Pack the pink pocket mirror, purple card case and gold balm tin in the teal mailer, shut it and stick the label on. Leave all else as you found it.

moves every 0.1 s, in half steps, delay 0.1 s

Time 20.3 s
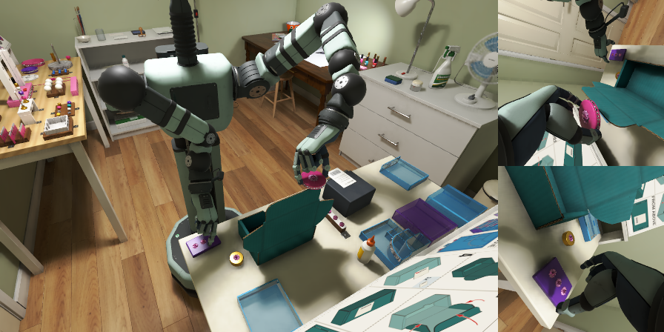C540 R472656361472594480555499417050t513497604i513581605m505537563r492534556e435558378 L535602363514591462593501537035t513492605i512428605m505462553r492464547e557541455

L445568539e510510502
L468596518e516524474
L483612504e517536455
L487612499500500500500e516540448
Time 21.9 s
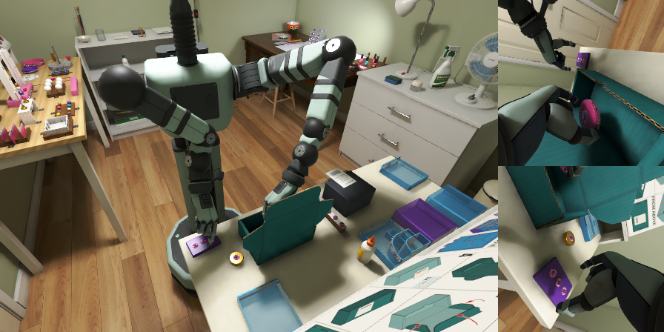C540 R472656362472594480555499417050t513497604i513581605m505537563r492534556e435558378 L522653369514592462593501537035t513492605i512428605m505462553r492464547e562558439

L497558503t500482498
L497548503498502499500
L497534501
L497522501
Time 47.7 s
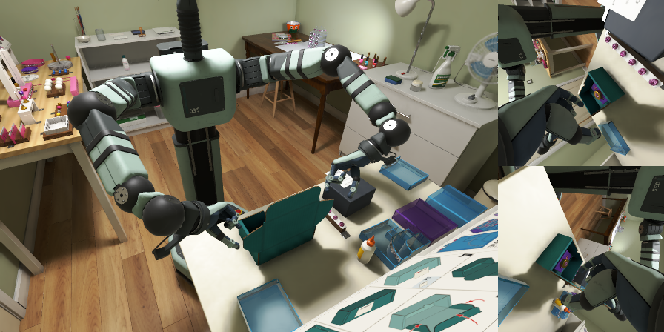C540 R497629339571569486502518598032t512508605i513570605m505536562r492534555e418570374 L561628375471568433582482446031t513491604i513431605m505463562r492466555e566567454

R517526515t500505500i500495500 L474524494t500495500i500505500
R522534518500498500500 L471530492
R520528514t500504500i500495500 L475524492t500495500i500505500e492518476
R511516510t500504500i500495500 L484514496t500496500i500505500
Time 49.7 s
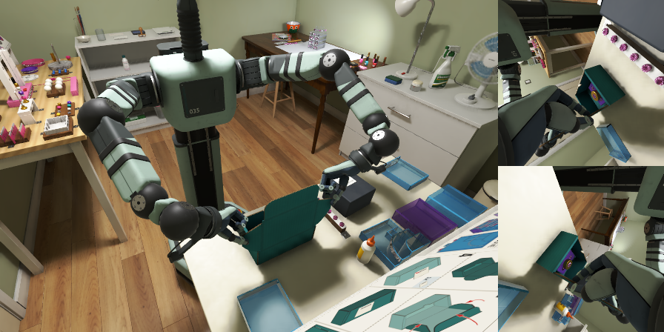C540 R502635342572569487501518598000t513530604i514543604m505536561r492534554e421573374 L556634373471568433582482446000t512470605i514456606m505463562r492466555e564569451

R496498507503506499500m500500497r500500498 L495498506503494504500t502488495i502510496m500500497r500500497
R495498513506514501500t501510497i502490496m500500497r500500498 L491498509504488504500i502510496
R495498520512522504500r500500498 L487496513507478508500t502490496i501505497m500500497
R496496525514528503500m500500497r500500498 L481496515510472512500t501493498i499501499m500500497r500500498
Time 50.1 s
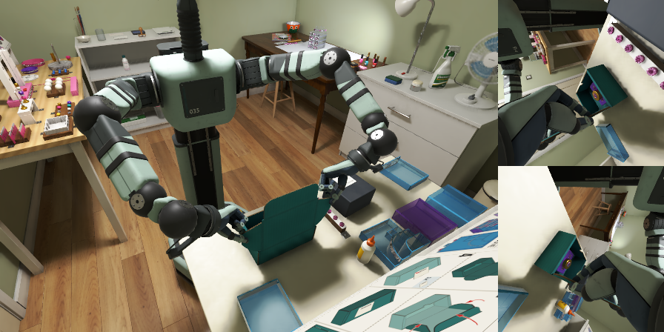C540 R501636344570569484507515599000t512531604i514543604m505536557r492534551e420572374 L555634374473570433586485451000t512470605i516460605m505463559r492466552e564568452

R499496529518532500500 L476496517509470513500r500500498
R503496533519532498500t502511496i501492497m500500497r500501498 L473496513509468513500m500500497r500500498
R508496533517532497500 L469496509508468515500t502489496r500499498
R513496531515532497500 L466496505506468514500t502487496i500501499m500500498
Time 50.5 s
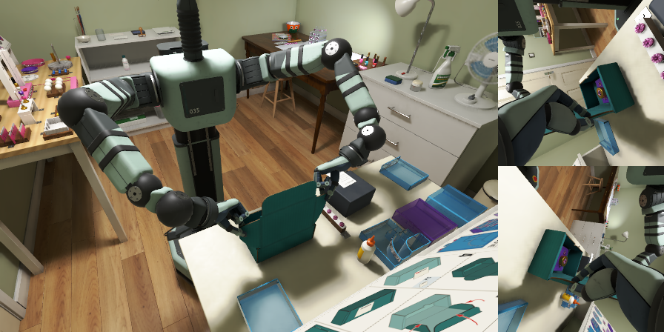C540 R501635348565572478530502595000t512529604i515540604m505536554r492534549e413568374 L551634377482572433596497471000t512472605i515461604m505463556r492466550e566563458

R515496528513532496500t502513496i500495498m500501499r500501499 L468498502504468513500t502485495m500499498r500499498
R519496525511534496500 L469496500501466512500t502484495i501502499
R521496524507534495500t503514495r500501499 L468496497500464509500i501504498m500499498r500499498
R524496523506536496500e491498500 L467498494500464509500i501506497
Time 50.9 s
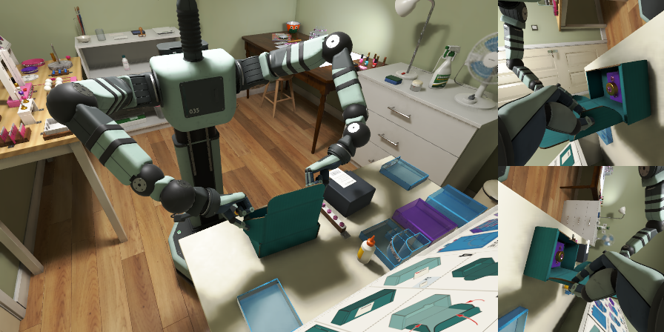C540 R504635353560573468554493584000t512529604i515540604m505537553r492536548e408565375 L545633376494573432600507498000t514472605i515460605m505462553r492465548e567559464

R525496522506536496500 L467498490501464507500t500484495
R524500523502536496500 L464502491500466504500i501506497
R520508528497532496500t501511496 L462508499496468500500
R510516534493528496500i502491496 L465516511493474496500
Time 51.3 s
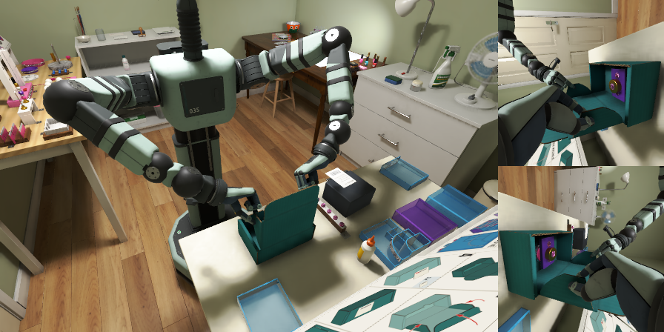C540 R508635357552573456572490569000t514531604i514543605m505537553r492536547e407564375 L540634375507573432597510521000t513471605i515460604m505462553r492464547e566557465

R497524537490520497500 L471526526492480494500
R485532537487514498500 L477534531491486491500
R483538534485512499500 L482540531490488488500e513526502
R482542527483512498500 L487542529490488488500
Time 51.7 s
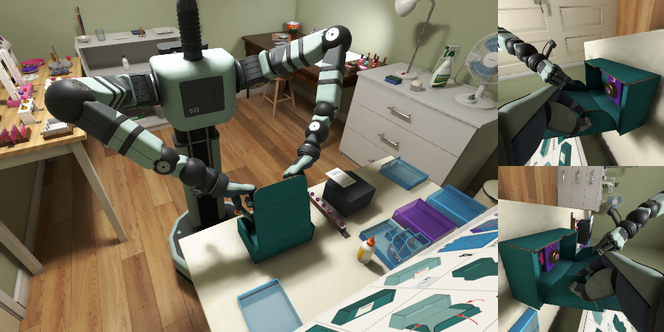C540 R507640363547568444581493559000t514531603i515543605m505537553r492536547e408564375 L536639380521568430594507534000t512471605i515460604m505462553r492464547e567557467

R483542520483512498500 L494544526490488488500
R484536514487510500500 L496536521492490489500
R489524508489506499500 L500526513494494490500t504485495i500505498
R494514504494504499500 L500516509496496494500
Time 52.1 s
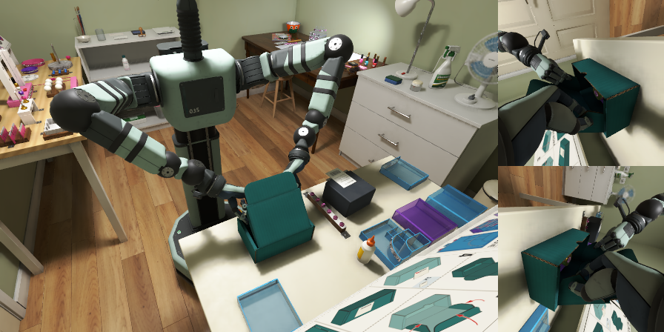C540 R503648366542561433586499552000t514531603i515542605m505537553r492536547e410570373 L535647384532561428591501542000t511470605i514460605m505462553r492464547e570564466

hold
Lt504485494i501506497
hold
L499500502t505486495i501506497
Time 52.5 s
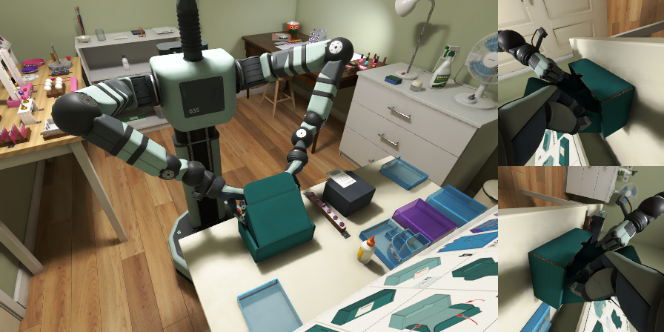C540 R503649366541560432586499551000t514531603i515542605m505537553r492536547e410570373 L535647385534560428590501543000t511469604i514459605m505462553r492464547e570565466

Lt502493498i500503499
Lt500500501i500499500
Lt500501500
hold
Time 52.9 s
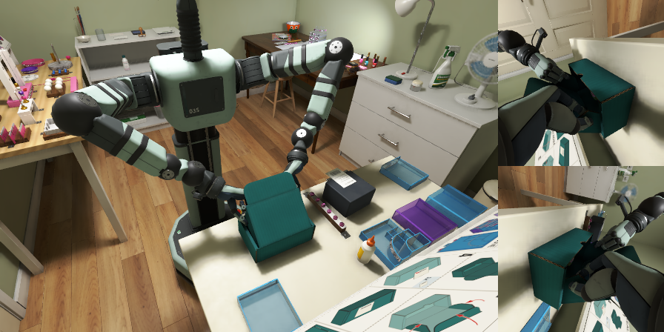C540 R503649366541560432586499551000t514531603i515542605m505537553r492536547e410570373 L535648385534560428590501543000t511471605i514459605m505462553r492464547e570565466

Lt501500499i500498500
Li499497501
Lt501504500i499493502
Lt501508499i497484501m500501504r500501504
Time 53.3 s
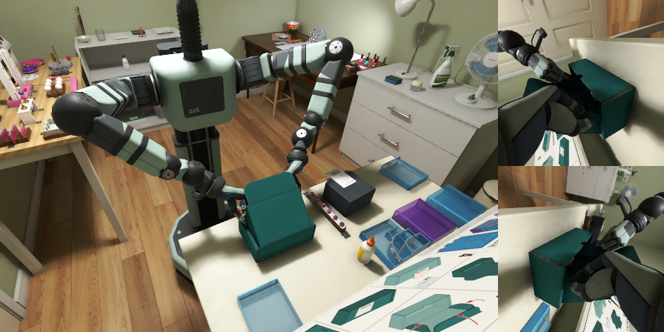C540 R503649366541560432586499551000t513531603i515542605m505537553r492536547e410570373 L535648385534560428590501543001t511473604i514457606m505462553r492464547e570565466

Lt501511500i498485500m500500505
Li499488499m500501504r500501504
Lt501504500i500495499m500502504r500501504
Lt501500500m500501504r500501504
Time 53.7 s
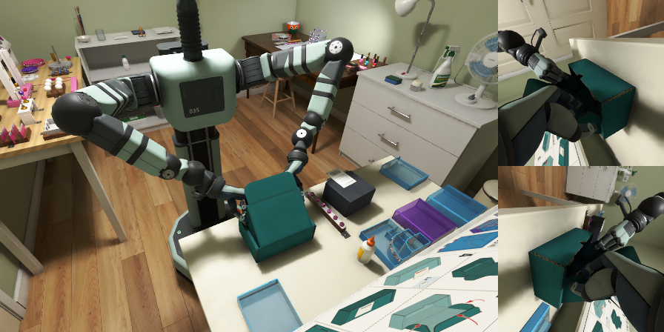C540 R503649366541560432586499551000t513531603i515542605m505537553r492536547e410570373 L535648385534560428591501543017t512483604i512443606m505463557r492465551e570565466

Lt500498500m500501503
Lt500497500m500500502r500500502
L499494506499504502500t500497500
L498488517498510504500m500499501
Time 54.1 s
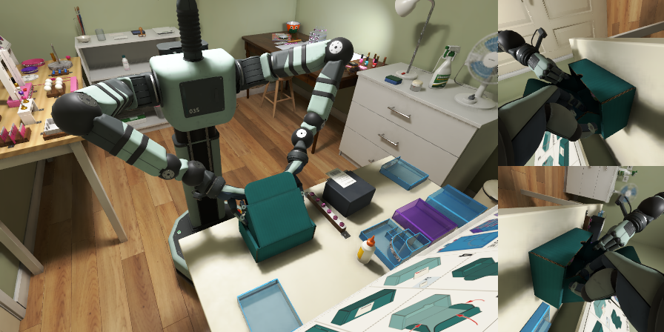C540 R503649366541560432586499551000t513531603i515542605m505537553r492536547e410570373 L535648385533560428591501542015t513481604i513442605m505465561r492466555e570565466

L497482528500516504500m500499501
L495478536504522506500m500499501
L488470541509516509500
L476462546520506510500
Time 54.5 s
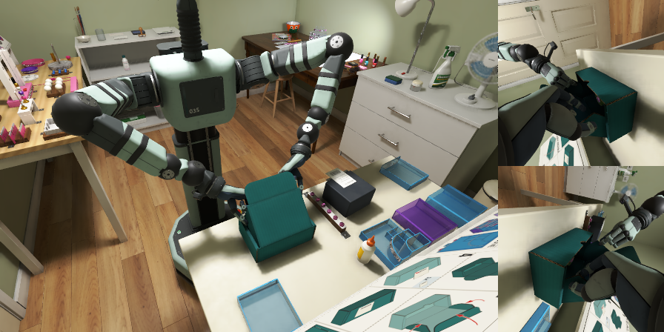C540 R503649366541560432586499551000t513531603i515542605m505537553r492536547e410570373 L534644390522562425595504531014t513479604i513442605m505464562r492466555e571563473

L466454545529496510500
Rt503510497 L459448537535490511500
L452446519537488512500
L445440494538488510500
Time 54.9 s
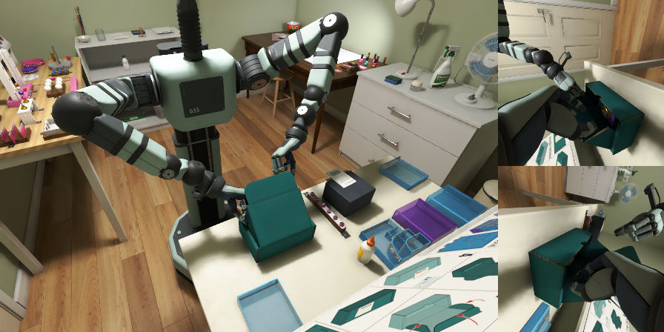C540 R503649366541560432586499551000t513531603i515542605m505537553r492536547e410570373 L527635399518578440594505535014t513479604i513442605m505463562r492466555e566550479

L441442475538488510500
L438446462537490512500
L447466459532492512500
L464492457526496511500
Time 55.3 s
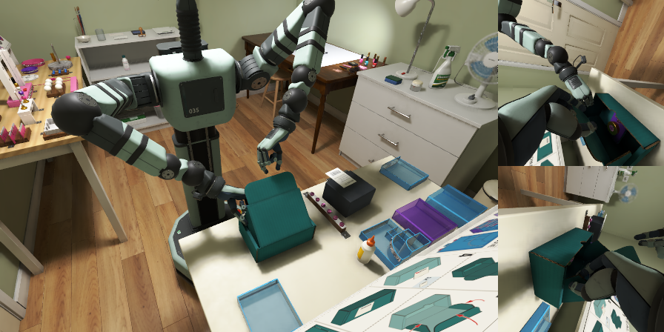C540 R503649366541560432586499551000t514531604i515542605m505537553r492536547e410570373 L515625395516592464591500542014t513479604i513442605m505463562r492466555e551535472

L481516463518498509500
L495532475
L503530490
L503514499500500500500
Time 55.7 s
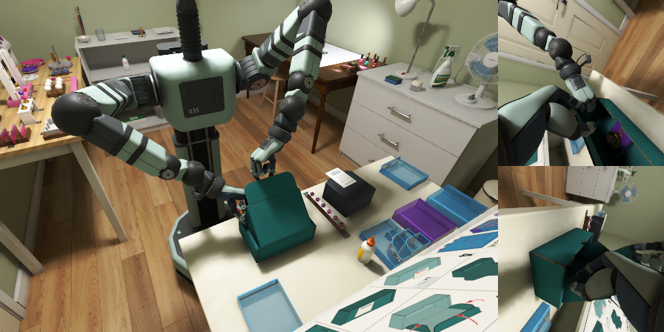C540 R503649366541560432586499551000t514531604i515542605m505537553r492536547e410570373 L512629388512596475590500544014t513479604i513442605m505463562r492466555e547536461

hold
hold
R499500502
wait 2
L502500501
hold
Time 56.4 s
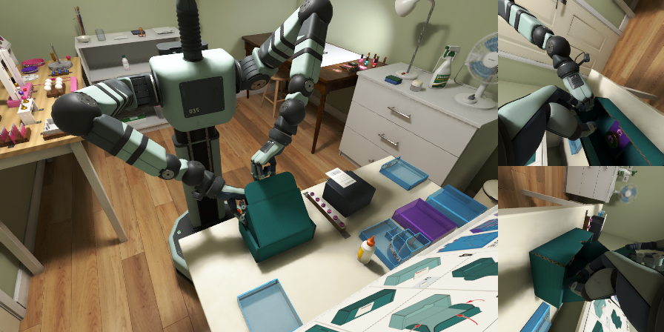C540 R503649366541560432586499551000t514531604i515542605m505537553r492536547e410570373 L512630388512596475590500544014t513479604i513442605m505463562r492466555e547537460

hold
hold
Rt501505499i500495498 L501500503
Rt500499500i500499500 L503500504
Ri500501500 L503500504
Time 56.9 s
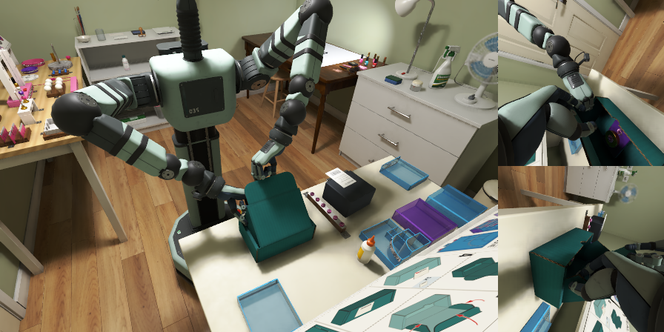C540 R503649366541560432586499551000t514531604i515542605m505537553r492536547e410570373 L512630388512596475590500544014t513479604i513442605m505463562r492466555e547537460

R498498504
R490490515501498498500t501500500i500502500
R479478528504496497500
R462466526509494500500t501496500i500506500
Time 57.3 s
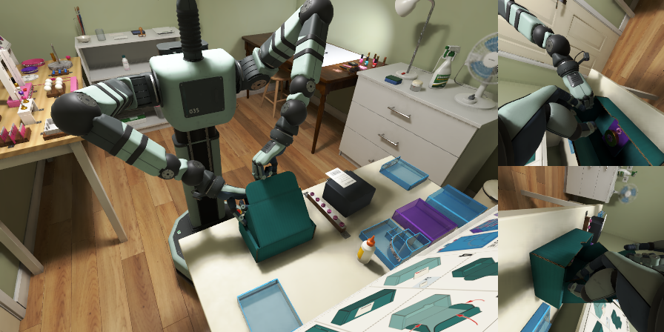C540 R502649367542560432586499552000t514529604i515544605m505537553r492536547e409570373 L513630388512596475590500544014t513479604i513442605m505463562r492466555e547537460

R446462513514494503500t499491500i499511500m500499504r500499504
R438458484522492505500i498512500m500499506r500498505
R447454459530492506500t499495500i498509500m500499506r500498506e427468524
R482458430531494509500t499499500m500500505r500499504e470476514 L498504504502500501500
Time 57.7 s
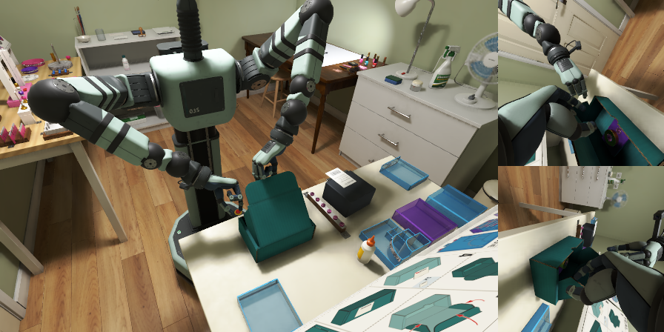C540 R493641369544567440583494555010t514522604i514554605m506536556r492535550e397563376 L513630388512596475590500544014t513479604i513442605m505463562r492466555e547537460

R525466416531498509500m500500504r500500503e527488500 L495510509504500502500
R559474415530502511500m500500502r500500502e569502488 L496520516507500504500
R576486431530502511500m500500501 L493530523509500505500
R589502462526502511500 L489536526511500505500
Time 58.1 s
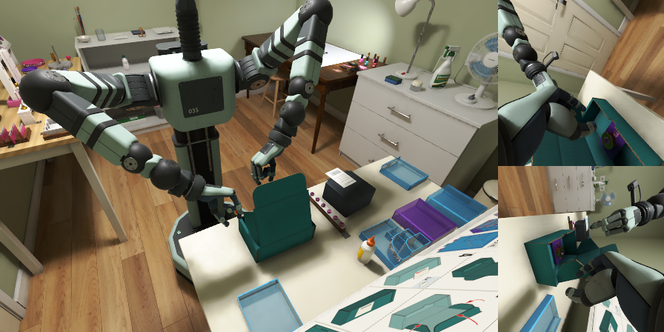C540 R495635353540581458583487555014t513521604i513558605m506536562r492534555e398560377 L512632390511597478590500544014t513479604i513442605m505463562r492466555e548538459

R596518488521504511500 L486538527511500505500
R597528507518504509500 L487540525511500505500
R598534514516504508500 L490544524511500505500
R597538516514502507500i500499501 L492546521511500505500
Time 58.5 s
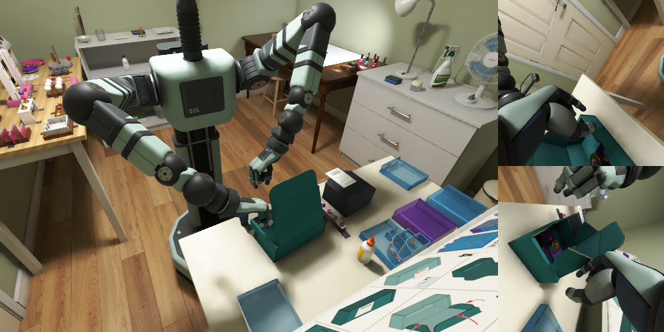C540 R517639350533591474585484550013t513521604i513558605m506536562r492534555e425569375 L509641395507599486590500543014t513479604i513442605m505463562r492466555e549542454

R587540515512502506500 L494546517509500505500
R553544511509502505500 L494546512507500504500e513536475
R518544509 L493542510507500504500
R499528506 L494530508505500503500
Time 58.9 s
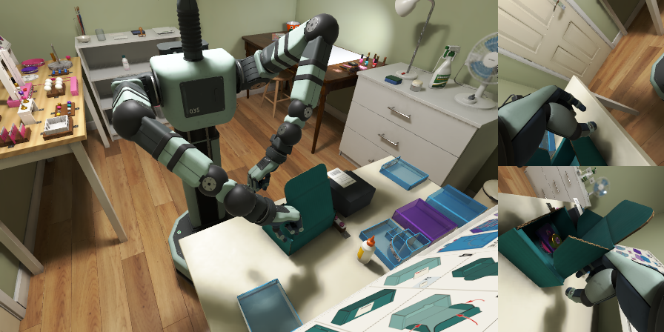C540 R532647353528594482586483548013t513521604i513557606m506536562r492534555e438577378 L508650398504600492590500544014t513479604i513442605m505463562r492466555e551547450

Ri500500499 L494518504504500502500
R496498500 L496508503
hold
hold
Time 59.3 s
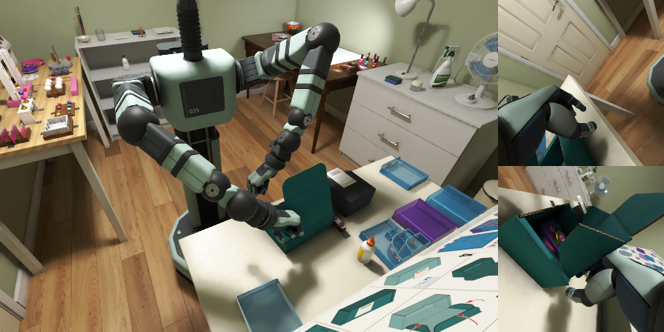C540 R532651353528594482586483548013t513521604i513557605m506536562r492534555e439580378 L508655399502600495590500544014t513479604i513442605m505463562r492466555e552551448

hold
R514500498500498500500
R531502496500496500500
R542506497500494500500
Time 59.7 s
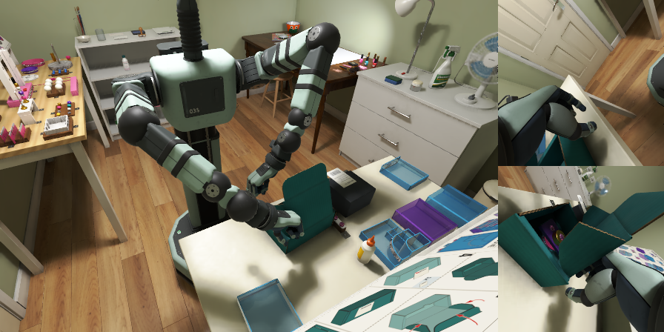C540 R534651353529594482586483548013t513521604i513557605m506536562r492534555e442583379 L508655399502600495590500544014t513479604i513442605m505463562r492466555e552551448

R540504496500494500500
R535502498 L505500498
R530502495498496499500 L511502496500498500500
R524502497 L513502496
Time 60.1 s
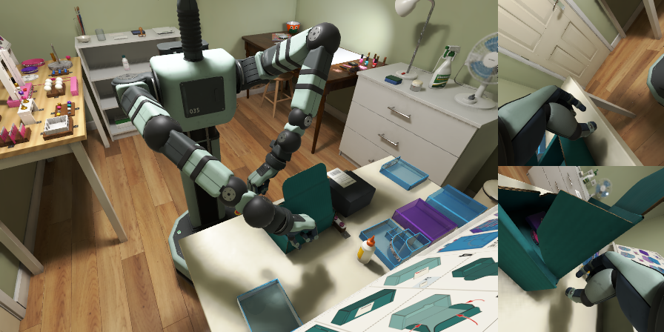C540 R542652352529594483584483551013t513521604i513557605m506536562r492534555e450590384 L508655399502600495590500544014t513479604i513442605m505463562r492466555e552551448

R514500503 L516504495500498500500
R502496505 L519504494500498500500
L511502496
R492496503500500500500
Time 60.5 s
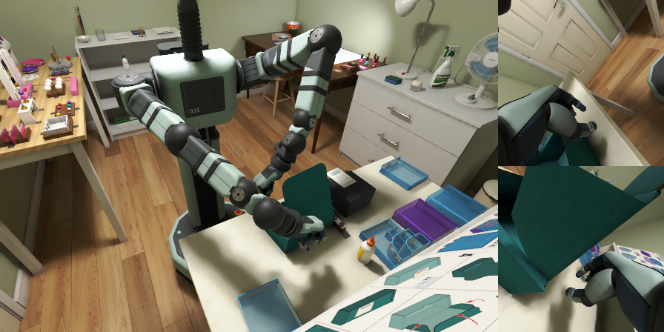C540 R546653351529594483584483552013t513521604i513557605m506536562r492534555e458598391 L512656398502600495589501545014t513479604i513442605m505463562r492466555e553552448

hold
L499498502
hold
hold
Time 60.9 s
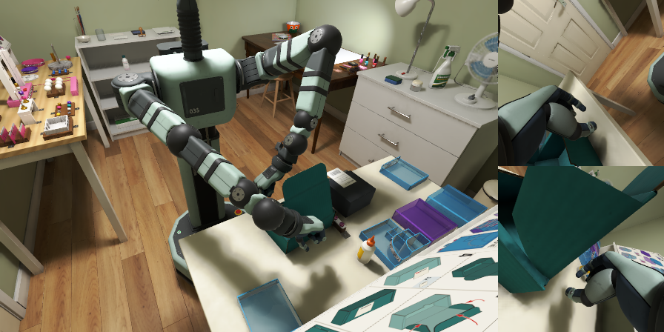C540 R546652351529594483584483552013t513521604i513557605m506536562r492534555e459599392 L513656397502600495589500545014t513479604i513442605m505463562r492466555e554552448

hold
L496500500
L494500499
hold
hold
